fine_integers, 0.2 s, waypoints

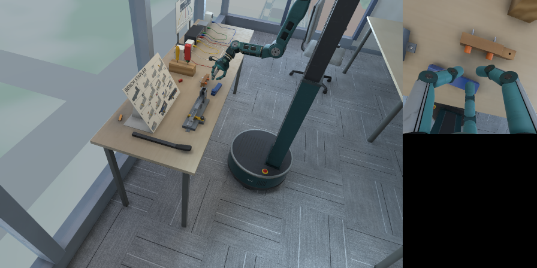R 474 83 84, 35 8 -93, -7 -99 -11, 27, tips 0 -22 153, 18 11 153, -19 11 153. Base. Camera -8 1458 1024, 25 -64 -72, -90 -43 7
47446,8290,8395,-29930,1314,-5440,2670,0,-2199,15261,1837,1061,15283,-1883,1087,15265,0,0,0

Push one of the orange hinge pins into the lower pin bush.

49521,5667,6912,-29349,4387,-5662,2710,0,-2201,15266,1878,1054,15295,-1933,1143,15303,-10,0,4
